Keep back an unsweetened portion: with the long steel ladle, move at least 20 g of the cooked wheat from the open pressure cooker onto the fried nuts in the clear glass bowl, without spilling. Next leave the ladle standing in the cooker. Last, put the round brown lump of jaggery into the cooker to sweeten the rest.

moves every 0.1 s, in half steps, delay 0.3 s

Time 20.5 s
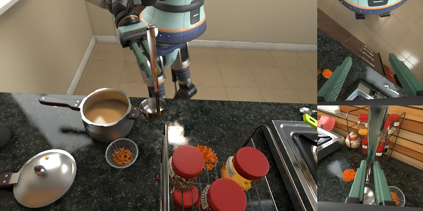C549 R494578342542541419411502455014e418552440 L564558446500600501571500570080e608510500

R398502492504522502500
R414502493504518502500
R440500497502514500500
R462500498500508500500
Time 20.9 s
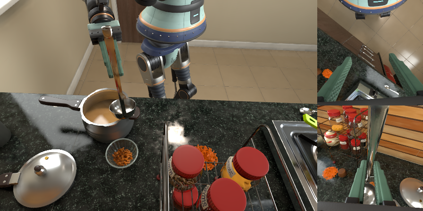C549 R471579340527544414404501471014e418548452 L564558446500600501571500570080e608510500

R482500499500504500500
R496500500
hold
hold
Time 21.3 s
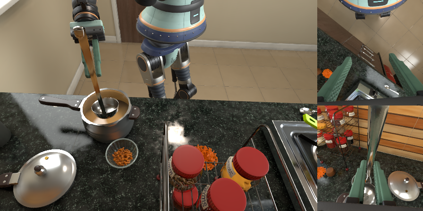C549 R461579339521545413403501478014e418546456 L564558446500600501571500570080e608510500

R500504504
R500512508
R497526514
R495538518
R495552518
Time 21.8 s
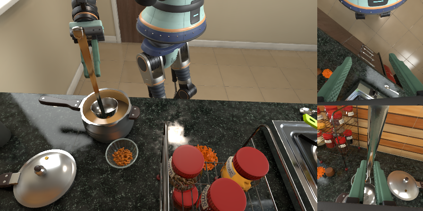C549 R461580340520545413403501478014e418547456 L564558446500600501571500570080e608510500

R497564514
R500566508
R502564502
R502556500
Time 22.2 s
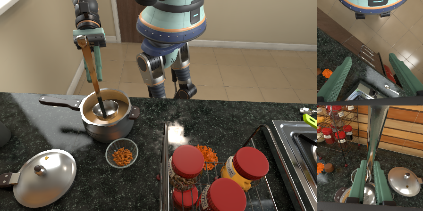C549 R460589343520544413402501478014e417556459 L564558446500600501571500570080e608510500

R500546500
R500538496
R503534488
R503528480502500498500
